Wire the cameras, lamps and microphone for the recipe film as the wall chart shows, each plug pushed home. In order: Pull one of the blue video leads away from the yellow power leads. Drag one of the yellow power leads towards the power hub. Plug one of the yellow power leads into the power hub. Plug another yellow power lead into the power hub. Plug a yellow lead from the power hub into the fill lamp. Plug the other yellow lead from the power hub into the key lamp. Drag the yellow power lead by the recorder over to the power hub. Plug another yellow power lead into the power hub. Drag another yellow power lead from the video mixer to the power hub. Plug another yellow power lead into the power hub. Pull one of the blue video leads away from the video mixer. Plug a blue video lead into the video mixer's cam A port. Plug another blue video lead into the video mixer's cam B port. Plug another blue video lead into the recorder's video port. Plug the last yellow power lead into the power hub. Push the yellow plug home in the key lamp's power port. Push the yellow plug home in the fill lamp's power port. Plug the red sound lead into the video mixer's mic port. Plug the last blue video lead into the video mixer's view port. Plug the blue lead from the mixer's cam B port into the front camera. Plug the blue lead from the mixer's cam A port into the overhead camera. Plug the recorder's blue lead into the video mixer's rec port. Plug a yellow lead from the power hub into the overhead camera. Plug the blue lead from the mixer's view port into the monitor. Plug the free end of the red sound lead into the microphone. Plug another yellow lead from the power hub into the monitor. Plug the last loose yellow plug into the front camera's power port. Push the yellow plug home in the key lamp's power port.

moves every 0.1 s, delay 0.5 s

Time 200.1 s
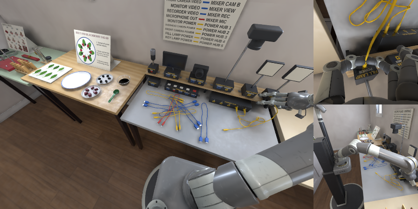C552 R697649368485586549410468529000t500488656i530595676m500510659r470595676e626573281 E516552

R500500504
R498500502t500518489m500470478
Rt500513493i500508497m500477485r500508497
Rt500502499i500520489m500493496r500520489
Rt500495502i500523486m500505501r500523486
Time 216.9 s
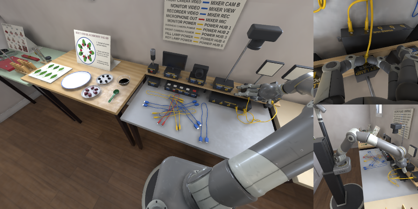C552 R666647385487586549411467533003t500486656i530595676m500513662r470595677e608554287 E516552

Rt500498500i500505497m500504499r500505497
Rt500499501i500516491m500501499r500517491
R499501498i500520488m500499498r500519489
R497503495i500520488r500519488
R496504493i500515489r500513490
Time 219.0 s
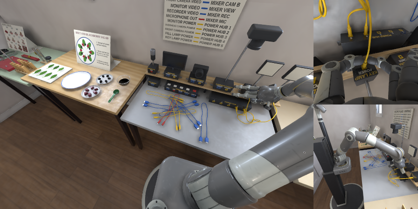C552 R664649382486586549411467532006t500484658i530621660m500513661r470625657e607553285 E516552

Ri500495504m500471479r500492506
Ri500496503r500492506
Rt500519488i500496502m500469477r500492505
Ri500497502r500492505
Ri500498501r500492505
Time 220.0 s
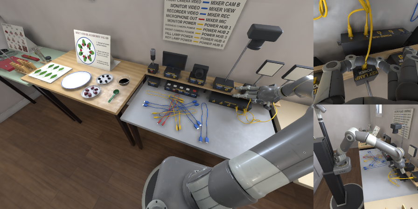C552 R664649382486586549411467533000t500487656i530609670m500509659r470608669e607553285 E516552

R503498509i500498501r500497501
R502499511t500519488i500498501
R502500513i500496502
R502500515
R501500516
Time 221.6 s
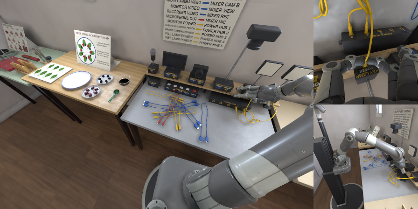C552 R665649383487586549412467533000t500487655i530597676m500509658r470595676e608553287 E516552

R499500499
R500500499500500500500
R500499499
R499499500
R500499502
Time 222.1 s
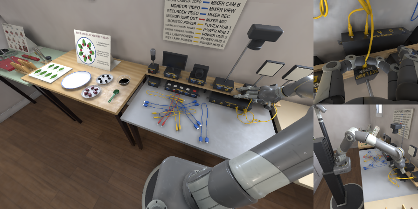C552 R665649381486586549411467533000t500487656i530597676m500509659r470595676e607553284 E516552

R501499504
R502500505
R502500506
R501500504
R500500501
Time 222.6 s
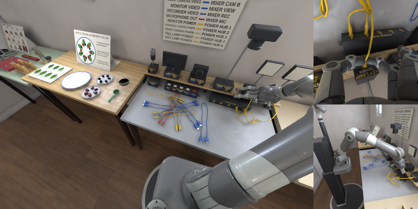C552 R665649381486586549411467533000t500487656i530597676m500509659r470595676e607553285 E516552

Rt500513493i500507496m500477485r500508496
Rt500503498i500519488m500493495r500520489
Rt500495502i500521487m500506501r500522487
R500500502t500494502i500518488m500507501r500520487
Rt500494502i500514489m500508501r500514489
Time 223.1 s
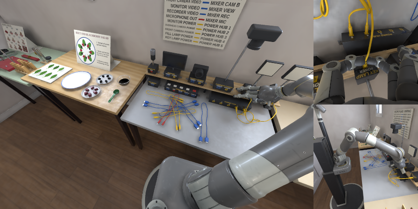C552 R665649382486586549411467533000t500487656i530597676m500509659r470595676e608553285 E516552

Rt500495502i500508493m500506501
Rm500502500
Rt500499500m500499500r500504496
R499498497t500501500
R497495493
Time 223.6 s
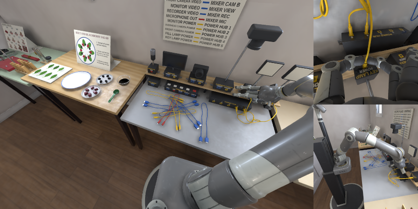C552 R665649382486586549411467533006t500484657i530617664m500513659r470616664e608553285 E516552

R495492486
R493492480t500501500
R492494478
R491497480
R494499485
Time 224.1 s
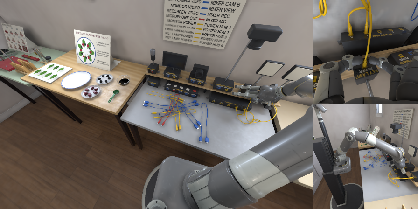C552 R665649381486586549411467533014t500480658i530624657m500517660r470622660e607553285 E516552

R496500491
R499500496
hold
hold
hold
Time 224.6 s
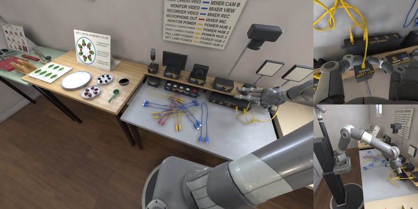C552 R661645372487586549411468533012t500481658i530625657m500517660r470622660e602546278 E516552

hold
R499500497 B502500500
R498500494 B506500500
R497500492 B509500500
R497500491 B511500500
R497499489 B512500500
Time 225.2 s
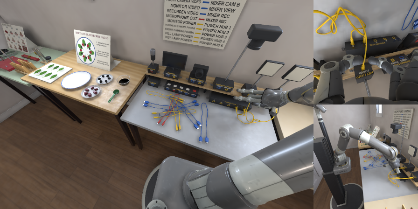C552 R660645369486586549411467533012t500481658i530625657m500517660r470622660e602545276 E516552

R497500490 B511500500
R497500492 B509500500
R498500494 B506500500
hold
hold
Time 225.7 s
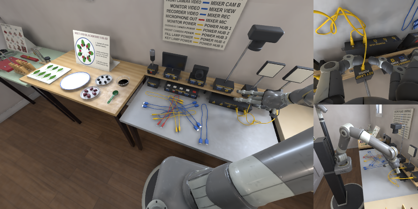C552 R659645366486586549411467533012t500481658i530625657m500517660r470622660e600543274 E516552

R500499500
R499493500
R497486499500501500500
R492480497500503500500
R486478496499505500500
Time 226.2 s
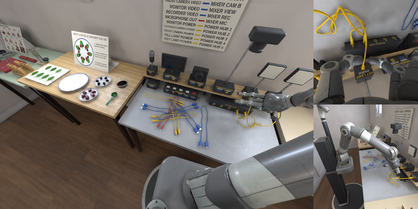C552 R658645362486586549411467533012t500481658i530625657m500517660r470622660e599542272 E516552

R477484496497509500500
R468492496494512499500
R460497498491515499500
R455498501488518500500
R453499503487519501500
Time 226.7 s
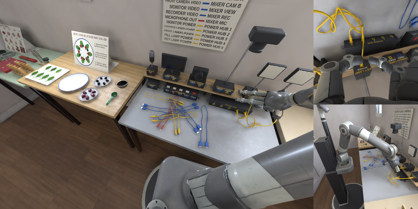C552 R656640361487586549412467535012t500481658i530625657m500517660r470622660e595539271 E516552

R452500505488520502500
R452500505488521502500
R449499506489522503500
R446499507489523504500
R444500507490524505500
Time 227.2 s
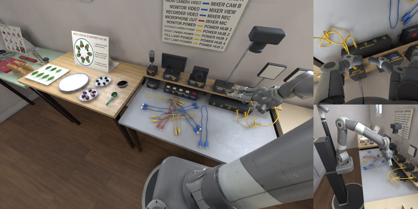C552 R638635360500592539424474560012t500481658i530625657m500517660r470622659e574530270 E516552

R439500510491527506500
R434500512491529506500
R433500515493530505500
R432501517496531505500
R433500518498532504500
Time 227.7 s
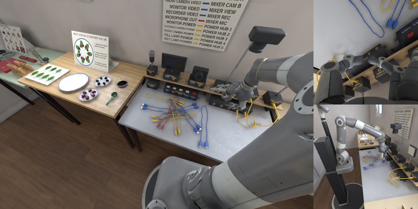C552 R607635363507599515461489591012t500481658i530625657m500517660r470622659e560528272 E516552

R435500519499531502500
R436500521500530501500
R437500523501530501500
R438500525501530501500
R438500527501531500500
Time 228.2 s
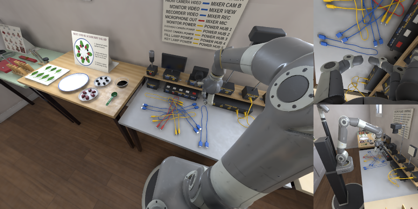C552 R574635369502600501512498599012t500481658i530625657m500517660r470622659e557529278 E516552

R437500530501531499500
R435500533501532499500
R435501536501533498500e473527543
R438501537501532498500
R443501535501530498500
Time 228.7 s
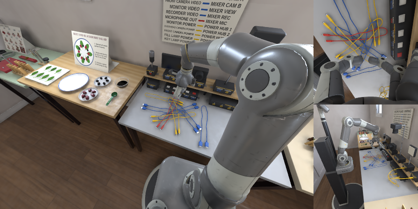C552 R538635381501600500566500575012t500481658i530625657m500517660r470622659e551532290 E516552

R450501532501526498500
R458503530502522498500
R466512528502519499500
R473527525502515499500
R481540522502512499500
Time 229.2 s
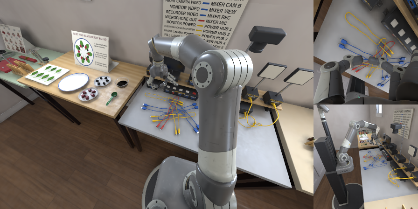C552 R502635400505600498597496522012t500481658i530625657m500517660r470622659e537546312 E516552

R488546517501508499500
R494541511501505499500
R498530506
R501517504
R502506502
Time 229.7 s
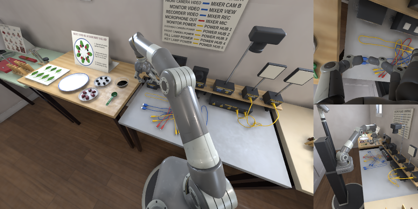C552 R480641416508600497598491480012t500481658i530625657m500517660r470622659e518569329 E516552

hold
hold
hold
hold
hold
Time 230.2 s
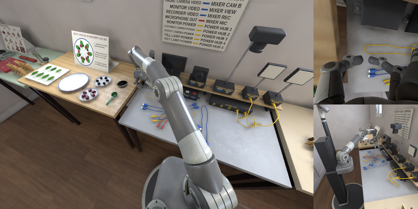C552 R475660421510599497595490472012t500481658i530625657m500517660r470622659e513583335 E516552

R501500500
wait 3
R500502498500495500500
R500505496500489500500
R500511494500482500500
R500518493500476500500
R500523493500474500500e510492500
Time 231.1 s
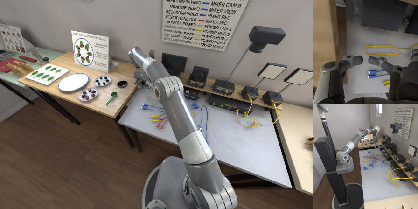C552 R476660421509600497595490472012t500481658i530625657m500517660r470622659e513582335 E516552

R499523495500477500500
R500522498500486500500
R500520499500495500500
R500514500
R501508501500499501500
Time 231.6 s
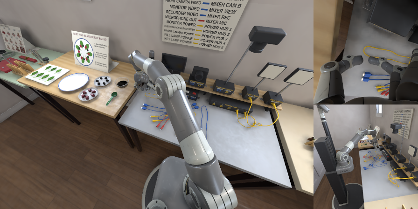C552 R476666419510600500599490498012t500481658i530625657m500517660r470622659e515578334 E516552

R501504501i500498502
Rt500503500i500498502m500496500r500503497
Rt500504500m500495500
Ri500498502m500495500
Rt500503501m500495500r500503497
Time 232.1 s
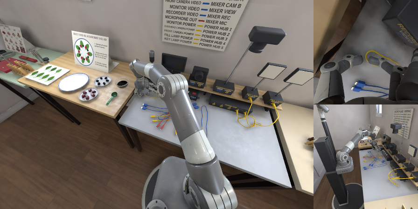C552 R476677418510599502597489521012t500481658i530626655m500517660r470622659e517579335 E516552

Rt500503501m500495500
Rt500503501m500495500
R501501502t500503501m500495500
R501495501t500503501m500495500
R501487501t500504500m500494499
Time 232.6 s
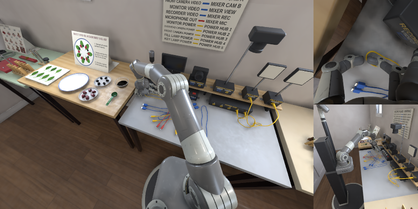C552 R475677418510599503597490521005t500485657i530627655m500513660r470621660e517579335 E516552

R502479501t500505500
R505472500t500502499m500497498
R511464499t500508494i500498502m500485490r500502498
R517457496t500516488i500494505m500473480r500499501
R521452494t500517487i500493506m500471478r500495504
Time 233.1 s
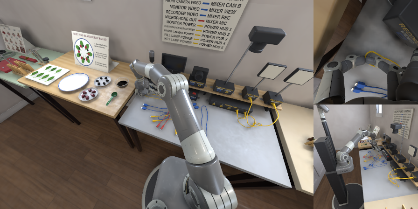C552 R476677417510599502597490521000t500488658i530625656m500508661r470621661e517578335 E516552

R522450493t500515489i500492506m500474481r500492506
R523451492t500517487i500492506m500472478r500492506
R524453490t500519486i500492506m500469475r500492505
R527454485501501500500t500521484i500492505m500467472r500493505
R531454481502501500500t500522483i500492505m500465470r500494504e525466471
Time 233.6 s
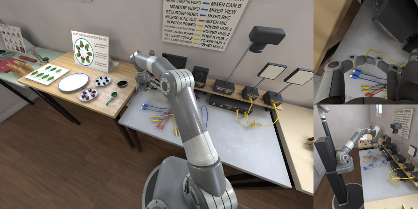C552 R480660417509600503597490521000t500489659i530622659m500507662r470619662e520569330 E516552

R533453478505500501500t500520485i500492505m500468474r500494504e530464464
R534452477508500502500t500522483i500492505m500465470r500498501
R534450475510500502500t500521484i500492504m500466472r500499500
R535449475511500502500i500495502
R533445476513500502500t500522483m500465470r500498501
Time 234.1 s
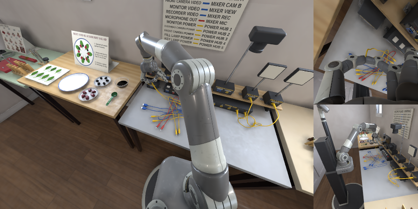C552 R493634411509600504597491521000t500489659i530611668m500507662r470609670e529553319 E516552

R530440477514501502500i500497501r500495502
R521436482511501501500t500523482i500496502
R512436488507500501500t500520485i500495502m500468474r500495502
R505441494503500500500t500519486m500470476r500494503
R501447496501500500500t500521484m500467473
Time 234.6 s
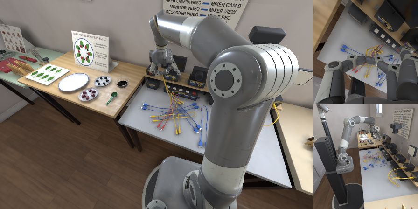C552 R512606399505598521598491520000t500489659i530599675m500507662r470604672e543533292 E516552

R500461499t500523482i500501500m500465469
R500477500
R499490500
R499497500
hold
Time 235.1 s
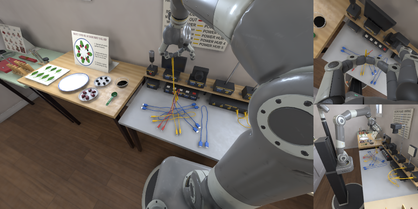C552 R522572390503592539598490517000t500489659i530594677m500507662r470598675e545526269 E516552

Rm500465470
hold
hold
Rr500500499
hold
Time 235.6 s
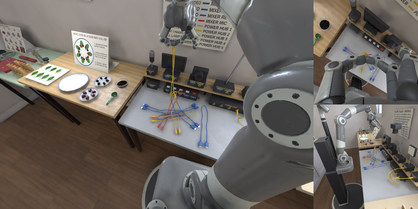C552 R522560390503592539598490518000t500489659i530595677m500507662r470594677e545527272 E516552

hold
Rr500501500
hold
hold
hold
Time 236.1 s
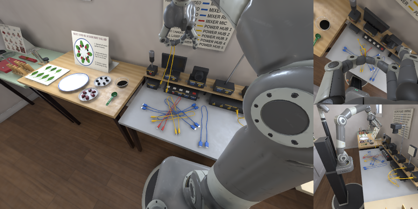C552 R522560390503592539598490518000t500489659i530595677m500507662r470594677e545527272 E516552

hold
hold
hold
hold
hold
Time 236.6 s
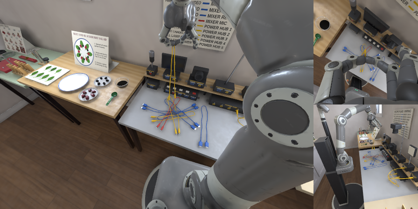C552 R522560390503592539598490518000t500489659i530595677m500507662r470595676e545527272 E516552

hold
hold
hold
hold
hold
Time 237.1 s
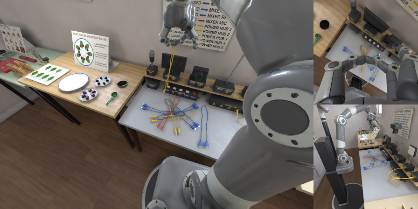C552 R522560390503592539598490518000t500489659i530595677m500507662r470595676e545527272 E516552

hold
hold
hold
hold
hold
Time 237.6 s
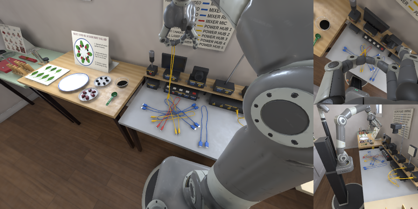C552 R522560390503592539598490518000t500489659i530595677m500507662r470595676e545527272 E516552

hold
hold
hold
hold
hold
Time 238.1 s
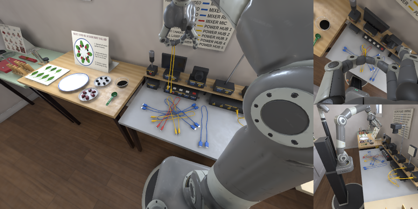C552 R522560390503592539598490518000t500489659i530595677m500507662r470595676e545527272 E516552

hold
hold
hold
hold
hold
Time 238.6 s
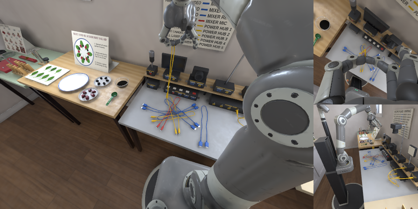C552 R522560390503592539598490518000t500489659i530595677m500507662r470595676e545527272 E516552

hold
hold
hold
hold
hold
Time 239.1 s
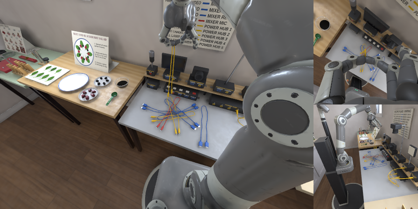C552 R522560390503592539598490518000t500489659i530595677m500507662r470595676e545527272 E516552

hold
hold
hold
hold
hold
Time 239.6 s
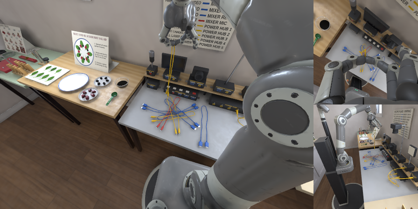C552 R522560390503592539598490518000t500489659i530595677m500507662r470595676e545527272 E516552

hold
hold
hold
hold
hold
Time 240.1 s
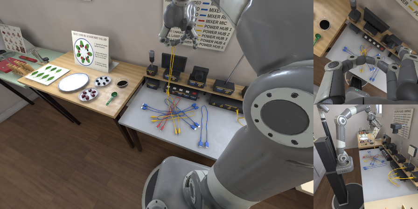C552 R522560390503592539598490518000t500489659i530595677m500507662r470595676e545527272 E516552

hold
hold
hold
hold
hold
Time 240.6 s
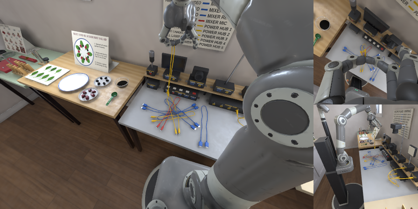C552 R522560390503592539598490518000t500489659i530595677m500507662r470595676e545527272 E516552

R502500499
R506501496
R514502491499502500500
R524503484499503500500
R537506477498504500500t500522484i500499500m500467472r500499500
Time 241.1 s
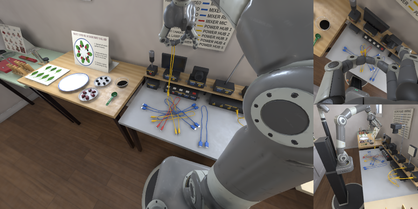C552 R522560390503592539598490518000t500489659i530595677m500507662r470595676e545527272 E516552

R547508470497506500500t500519486i500498501m500471477r500498501
R552509466497508500500t500520485i500499500m500469475r500499500
R554509465496510499500t500522483m500466471
R555509464495511499500t500523482m500465469r500501500
R556509465494513500500i500501499
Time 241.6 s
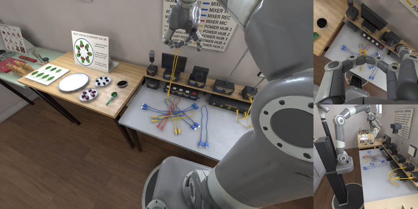C552 R531562384504592538598490515000t500489659i530595677m500507662r470595676e546525263 E516552

R555509465494514501500r500501500
R555509465494514500500
R552509467494514500500
R548508470494514501500
R541507472494514501500
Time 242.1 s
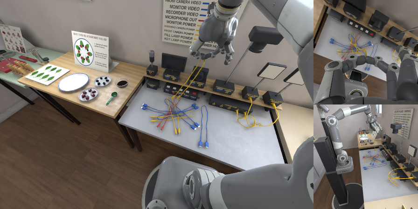C552 R560567365510595531600491498000t500489659i530593677m500507662r470594677e545525247 E516552

R535506473494514501500
R532506469494514502500
R533508464495514502500
R536509457495514502500t500521484m500467473
R539508452495514503500t500523482m500465469
